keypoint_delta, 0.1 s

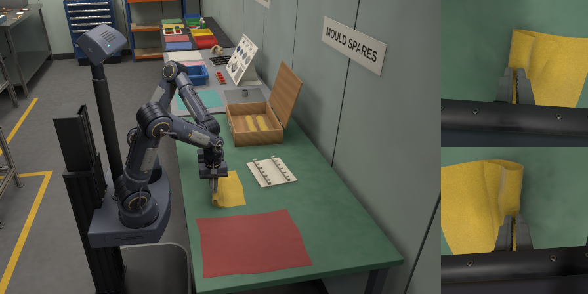R -44 910 1198, 0 100 0, -99 0 -15, 4. L -57 913 1315, 0 100 0, 99 0 15, 5. Base. Camera 948, -1 51 86, 100 2 0

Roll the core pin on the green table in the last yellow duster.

R503504500503501500495501499 L502503500503501501495501499 B500500500
